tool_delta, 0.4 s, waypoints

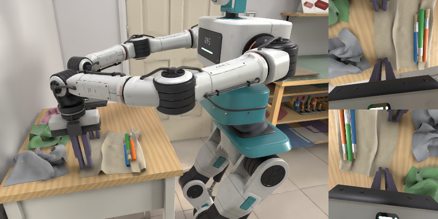R -254 453 769, 7 100 1, -99 7 -14, 12. L -237 453 599, 7 100 1, 98 -7 20, 12. Base. Camera 1270, 0 41 91, 100 0 0

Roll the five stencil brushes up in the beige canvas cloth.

R500498505500500500500 L500502504500500500500 B500500500
